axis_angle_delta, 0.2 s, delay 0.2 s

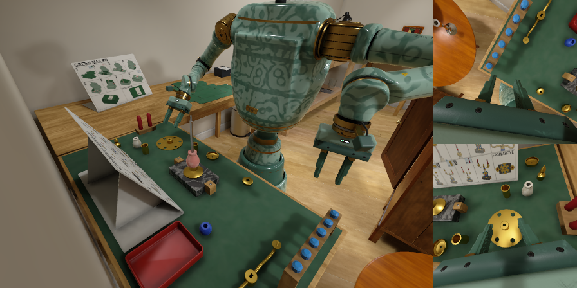R 380 -281 94, 68 16 -72, 22 -98 -1, 55. L 355 400 208, 10 1 -99, 32 -95 2, 38. Base. Camera 830 487 546, -59 -60 -54, -73 69 3

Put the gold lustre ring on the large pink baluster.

right position: -0.9 0.2 -2.3; rotation: 0.00 -0.60 0.80 1.9
left position: -1.4 4.8 1.2; rotation: -0.19 0.44 0.88 12.1
base: 0.0 0.0 0.0
